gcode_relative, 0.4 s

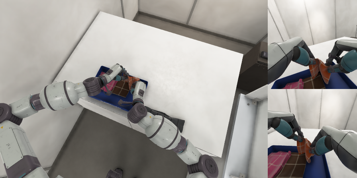R 735 209 935, 31 52 -80, 95 -14 28, 0, tips 21 48 155, 25 68 156, 9 54 80. L 767 277 968, 39 -38 -84, -92 -7 -40, 0, tips 21 -47 155, 25 -66 155, 9 -56 79. Base. Camera 419 6 1847, 30 20 -93, 45 -89 -4

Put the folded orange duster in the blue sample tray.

T1 G91 G1 X4.0 Y-2.1 Z4.9 A-0.6 B0.1 C0.4 S0.0
T1 M100 (middle) 0.0 1.2 -0.7
T2 G91 G1 X0.9 Y0.5 Z2.1 A0.0 B0.0 C0.0 S0.4
